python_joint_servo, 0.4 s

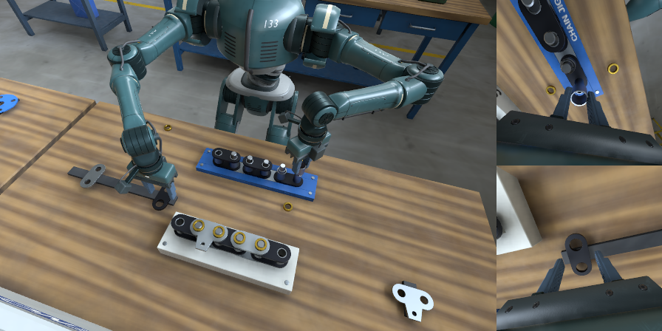R joints 85 16 -89 56 -93 87 40, 594 -114 40, 0 1 -100, 0 -100 -1, 58. L joints 93 58 -91 112 -87 91 -75, 422 248 96, -1 0 -100, -78 63 1, 28. Torso joints 374. Base. Camera 908 215 673, -60 -15 -78, -29 96 4
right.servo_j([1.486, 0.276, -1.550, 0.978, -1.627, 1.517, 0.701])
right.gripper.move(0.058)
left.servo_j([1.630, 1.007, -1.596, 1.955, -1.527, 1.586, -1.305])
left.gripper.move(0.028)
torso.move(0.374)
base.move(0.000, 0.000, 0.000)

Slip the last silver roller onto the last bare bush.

right.servo_j([1.477, 0.279, -1.554, 0.986, -1.632, 1.507, 0.705])
left.servo_j([1.624, 1.011, -1.597, 1.957, -1.534, 1.577, -1.308])
left.gripper.move(0.019)
